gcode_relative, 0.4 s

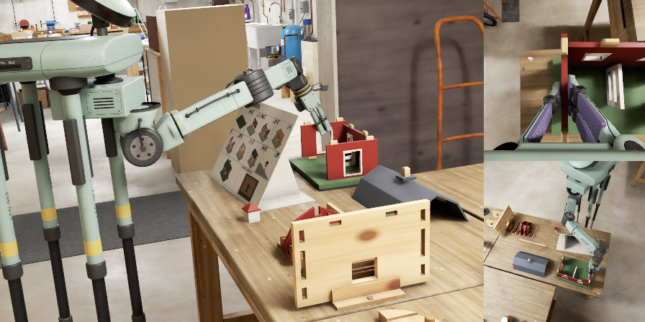R 733 537 131, 43 14 -89, 32 -95 0, 8. Base. Camera 711 -1632 614, -12 96 -26, 99 11 -7

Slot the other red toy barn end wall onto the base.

G91 G1 X-0.5 Y0.0 Z-9.7 A0.0 B0.0 C0.0 S0.4
